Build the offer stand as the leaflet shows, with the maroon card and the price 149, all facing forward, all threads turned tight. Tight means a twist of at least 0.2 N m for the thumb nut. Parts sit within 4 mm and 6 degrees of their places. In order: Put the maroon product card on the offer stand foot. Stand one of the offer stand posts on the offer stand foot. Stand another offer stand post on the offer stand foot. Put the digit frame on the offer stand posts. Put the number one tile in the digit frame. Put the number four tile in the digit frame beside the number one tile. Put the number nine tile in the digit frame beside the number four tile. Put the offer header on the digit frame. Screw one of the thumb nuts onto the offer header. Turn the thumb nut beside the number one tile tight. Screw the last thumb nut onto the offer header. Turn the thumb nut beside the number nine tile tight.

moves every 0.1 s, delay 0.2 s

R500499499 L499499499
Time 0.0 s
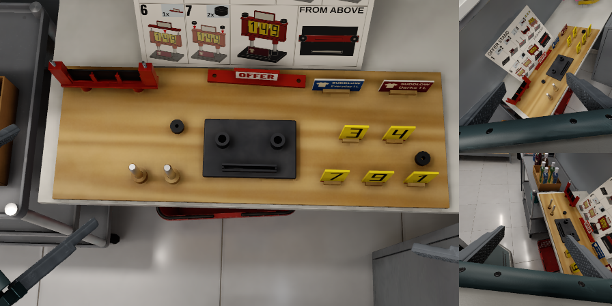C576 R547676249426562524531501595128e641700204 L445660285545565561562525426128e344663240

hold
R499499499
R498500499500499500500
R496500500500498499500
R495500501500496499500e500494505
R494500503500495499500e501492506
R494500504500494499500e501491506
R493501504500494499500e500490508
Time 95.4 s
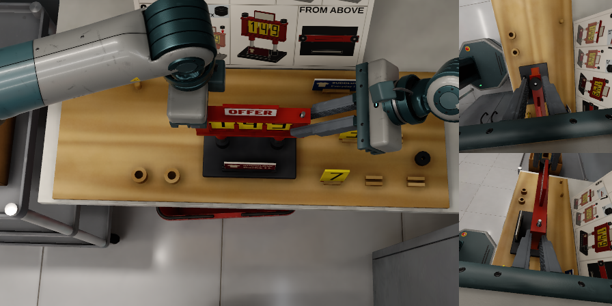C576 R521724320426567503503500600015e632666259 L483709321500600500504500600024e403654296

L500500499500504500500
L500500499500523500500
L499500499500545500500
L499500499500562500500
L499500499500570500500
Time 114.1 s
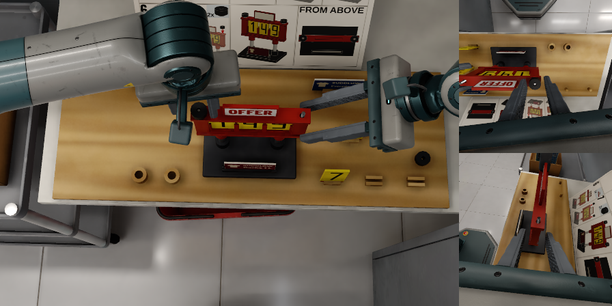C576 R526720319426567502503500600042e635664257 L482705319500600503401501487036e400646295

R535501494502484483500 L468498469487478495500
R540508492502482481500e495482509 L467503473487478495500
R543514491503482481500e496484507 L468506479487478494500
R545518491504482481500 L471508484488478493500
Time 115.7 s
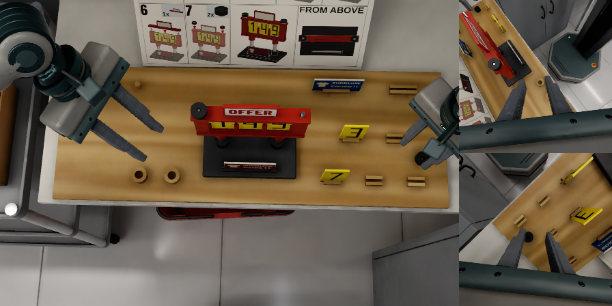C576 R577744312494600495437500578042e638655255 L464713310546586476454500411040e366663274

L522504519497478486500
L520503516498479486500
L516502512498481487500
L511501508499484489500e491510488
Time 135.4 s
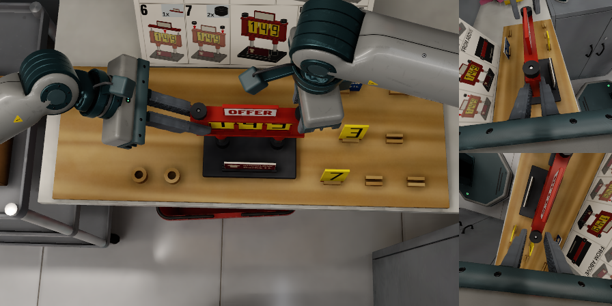C576 R523709319500600500468500595036e601639285 L485724321574567498497500400015e367679270

R500499499500429500500
R500499499500429500500
R500499499500429500500e498501501
R501499499500429500500
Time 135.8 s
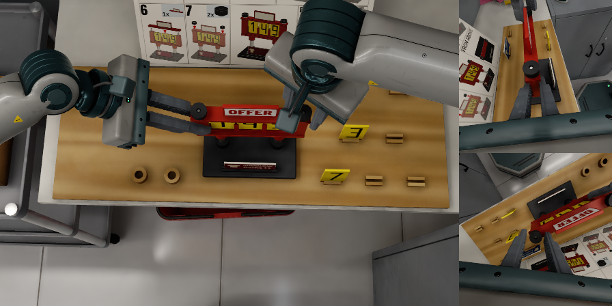C576 R523709320500600500415500552036e601640285 L485724321574567498497500400015e367679270

R501499498500429500500
R501499498500429500500
R500499499500432500500
R500499499500451500500
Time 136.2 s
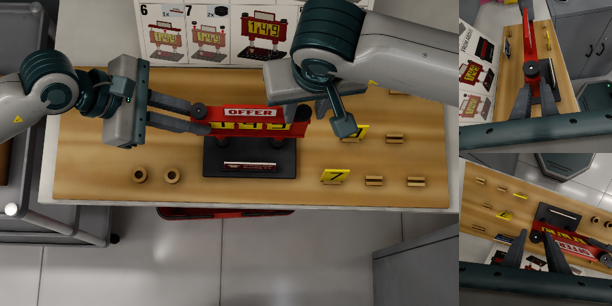C576 R523709319500600500406500467036e601640285 L485724321574567498497500400015e367679270

R500499499500472500500
hold
R501499498501496500464
hold
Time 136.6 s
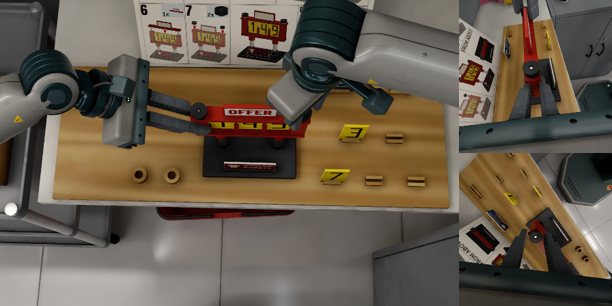C576 R523709320500600500427500432036e601641286 L485724321574567498497500400015e367679270

hold
hold
R501500499500504500500
R501500499500522500500
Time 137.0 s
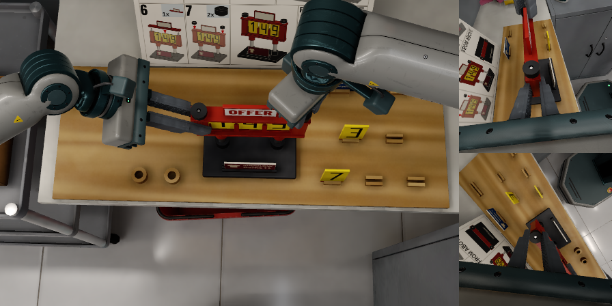C576 R523709319500600500428500430023e601641285 L485724321574567498497500400015e367679270

R501500499500543500500e497496501
R501500499500559500500
R500500499500566500500
R500500499500569500500
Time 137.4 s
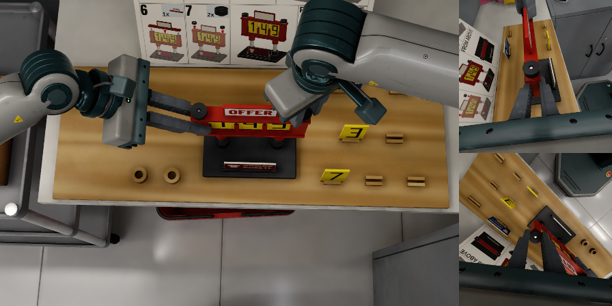C576 R523709319500600500412500452023e601641285 L485724321574567498497500400015e367679270

R500501499500570500500
R501501499500571500500
R501501499500571500500
R501501499500571500500
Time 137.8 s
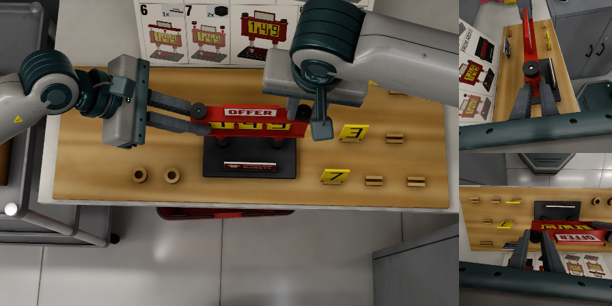C576 R523709320500600500403500526023e601640285 L485724321574567498497500400015e367679270

R501501499500571500500
R501501499500571500500e498497501
R501501499500571500500
R501501499500571500500
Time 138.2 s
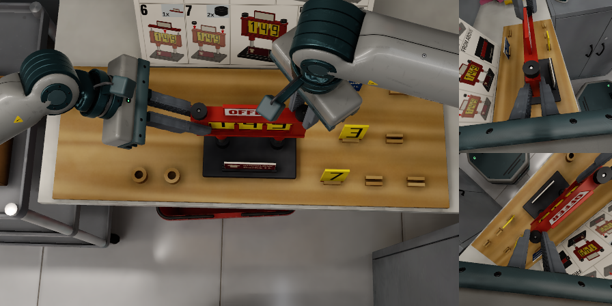C576 R523709320500600500459500591023e601640285 L485724321574567498497500400015e367679270

R501501498500571500500
R501501499500571500500
R501500499500571500500
R501500499500571500500e498499501
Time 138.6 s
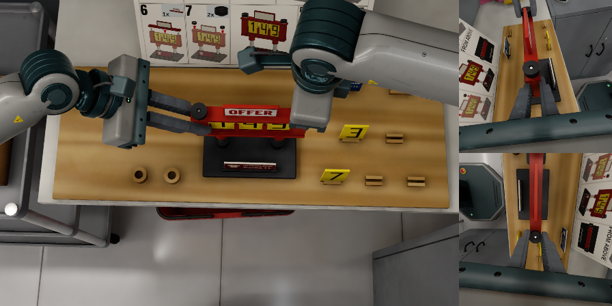C576 R523709319500600500536500593023e601639285 L485724321574567498497500400015e368679270

R501500499500571500500
R501500498500571500500
R501500498501571500500
R501500498500571500500e497497501
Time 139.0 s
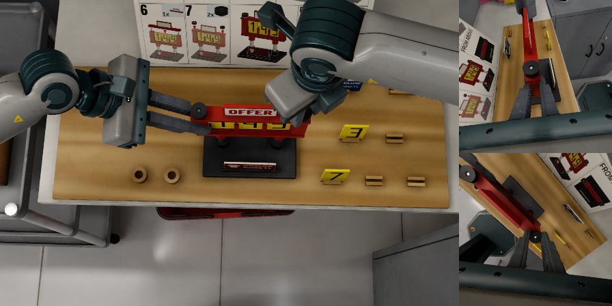C576 R523709320500600500591500540023e601638285 L485724321574567498497500400015e368679270

R501500499500571500500
R500500499500571500500 L500499499500500500500
R500500499500571500500
R500500499500571500500
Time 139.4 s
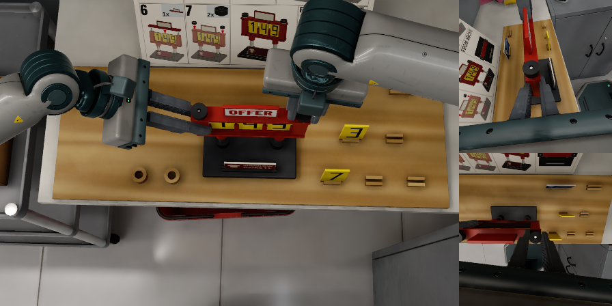C576 R523709319500600500596500473023e601637285 L485724321574567498497500400015e368679270

R501500499500571500500
R501500499500571500500e497495501
R501500499500567500500
R501500499500549500500
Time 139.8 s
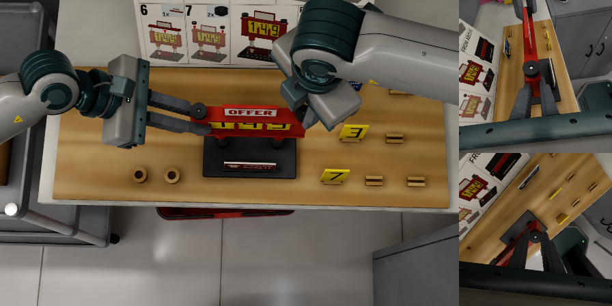C576 R523709320500600500540500408023e601636285 L485724321574567498497500400015e367679270

hold
hold
hold
hold
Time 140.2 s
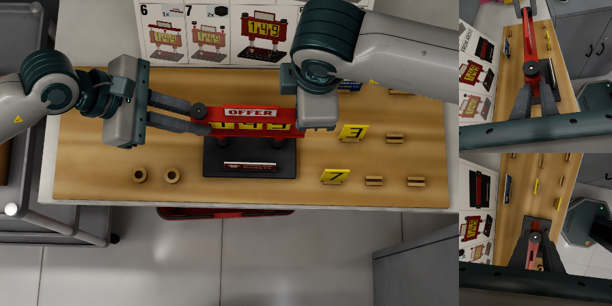C576 R523709319500600500499500400023e601635285 L485724321574567498497500400015e368679270

hold
R500500499500500500513
R500499499500497500500
R500499499500478500500
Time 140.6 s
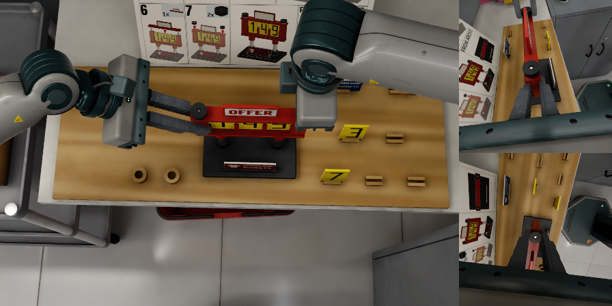C576 R523709319500600500498500400023e601635285 L485724321574567498497500400015e368679270

R500498499500457500500
R500498499500441500500
R501499498500434500500
R501499498501431500500
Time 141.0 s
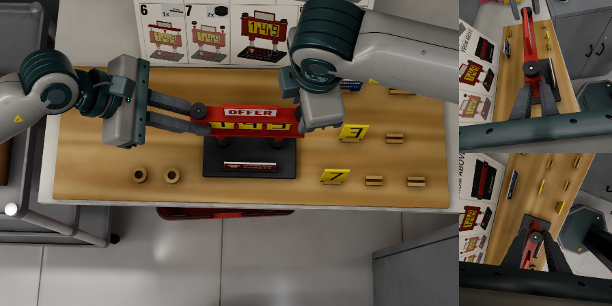C576 R523709320500600500525500403036e601635285 L485724321574567498497500400015e367679270

R501499498501430500500e498502501
R500499499500430500500
R500499499500430500500
R500499499500430500500
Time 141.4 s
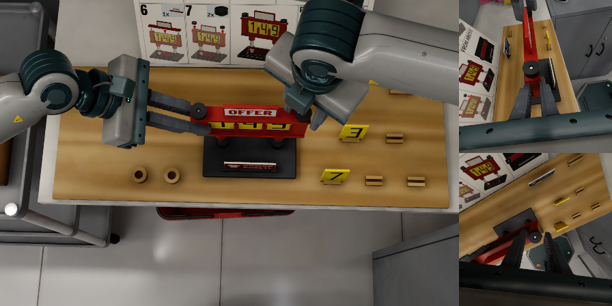C576 R523709319500600500585500447036e601637285 L485724321574567498497500400015e367679270

R500499499500430500500
R501499499500430500500
R501499499500430500500e498502501
R501500499500430500500
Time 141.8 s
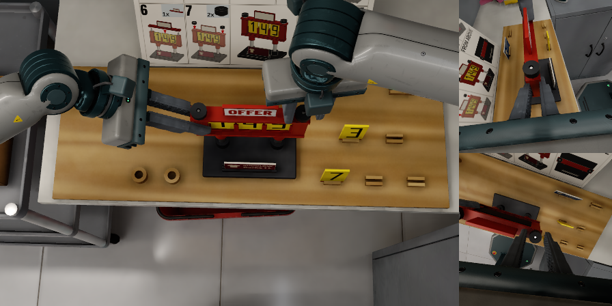C576 R523709320500600500598500522036e601637285 L485724321574567498497500400015e367679270

R501499499500429500500
R500499498500429500500
R500499498500430500500
R500499499500430500500
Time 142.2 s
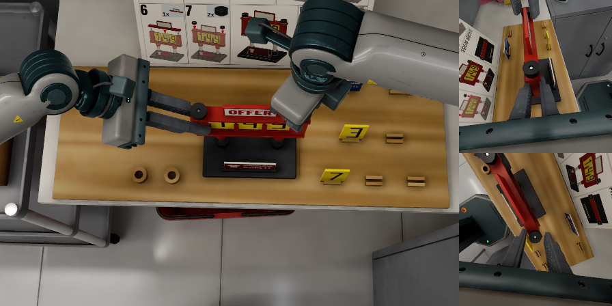C576 R523709320500600500545500589036e601638285 L485724321574567498497500400015e367679270

R501500499500430500500e498501501
R501500499500430500500
R501499499500430500500
R500499499500430500500
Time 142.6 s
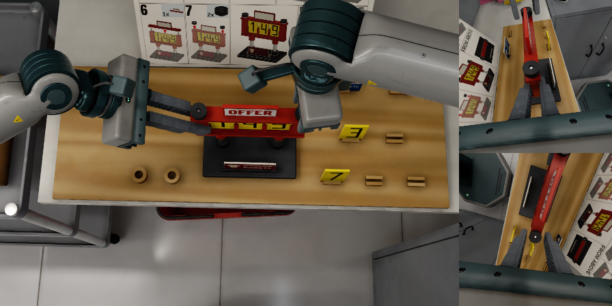C576 R523709320500600500479500598036e601639286 L485724321574567498497500400015e367679270

R500499499500429500500
R500499499500429500500
R501499498500430500500
R501499498500430500500e498501501
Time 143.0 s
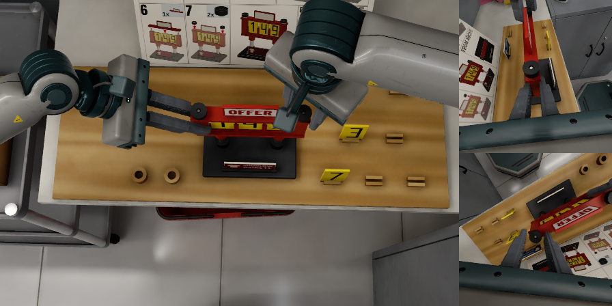C576 R523709320500600500411500546036e601640285 L485724321574567498497500400015e367679270

R501499498500430500500
R500499499500430499500
R500499499500433500500
R500499499500451500500
